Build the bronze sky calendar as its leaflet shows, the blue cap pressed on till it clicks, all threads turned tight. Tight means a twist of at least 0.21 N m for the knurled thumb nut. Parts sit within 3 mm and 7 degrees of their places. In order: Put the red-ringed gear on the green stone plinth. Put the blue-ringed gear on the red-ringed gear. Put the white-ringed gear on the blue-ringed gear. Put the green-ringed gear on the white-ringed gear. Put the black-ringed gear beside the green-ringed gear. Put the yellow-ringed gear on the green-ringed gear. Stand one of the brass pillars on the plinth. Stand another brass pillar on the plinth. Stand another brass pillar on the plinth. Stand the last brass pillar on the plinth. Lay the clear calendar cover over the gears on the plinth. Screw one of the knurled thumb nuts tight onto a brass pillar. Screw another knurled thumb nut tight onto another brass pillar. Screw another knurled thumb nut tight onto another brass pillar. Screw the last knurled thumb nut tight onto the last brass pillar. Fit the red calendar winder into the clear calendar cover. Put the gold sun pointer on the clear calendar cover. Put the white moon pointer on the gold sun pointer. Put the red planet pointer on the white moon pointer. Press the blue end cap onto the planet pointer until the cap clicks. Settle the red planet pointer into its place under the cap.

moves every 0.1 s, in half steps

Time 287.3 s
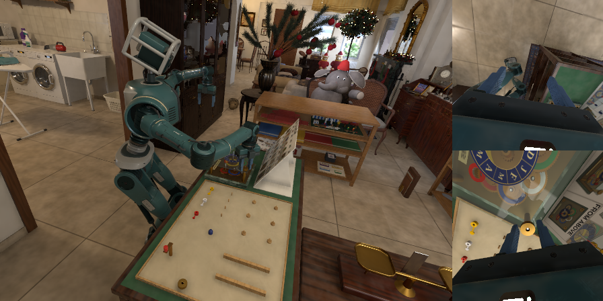C528 R535657491500600502585499552036e486606433 L477621629500600500595500468086e418590670

R498500499499388497500
R500500500498388499500
R500500500498388499500
R499500502498390499500
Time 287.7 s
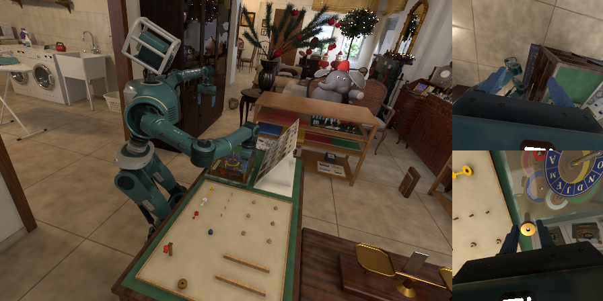C528 R535657491500600502517498598036e487604433 L477621629500600500595500468086e417590670

R500500500500392500500
R500500500500422500500
R500500500500468500500
hold
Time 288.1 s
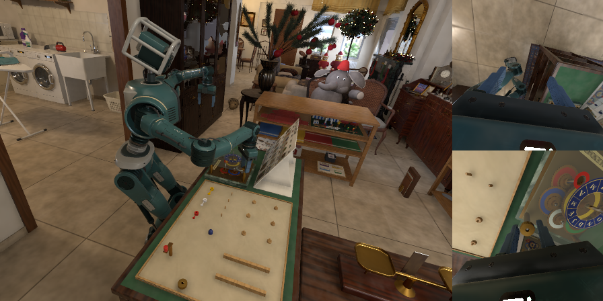C528 R535657491499600502462498593036e487603433 L477621629500600500595500468086e417590670

hold
R500500500500502500464
hold
hold
